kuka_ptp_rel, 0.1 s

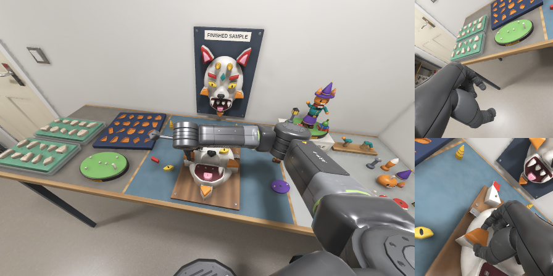R joints 75 30 -79 108 40 -102 96, 493 -112 81, -1 1 -100, 90 -44 -1, 16, tips 15 25 124, 15 68 125, 6 45 63, -10 43 56, -22 42 51. L joints 86 118 -65 137 93 -67 23, 273 419 225, 0 0 -100, -100 0 0, 24, tips 15 -20 124, 15 -74 125, 6 -44 74, -10 -40 66, -21 -39 59. Torso joints 292. Base. Camera 90 -28 549, 69 -27 -68, -35 -94 2

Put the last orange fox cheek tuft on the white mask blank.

R: PTP_REL {A1 -0.19, A2 0.00, A3 -0.11, A4 -0.02, A5 -0.20, A6 0.13, A7 0.08}
R: GRIP(0.9)
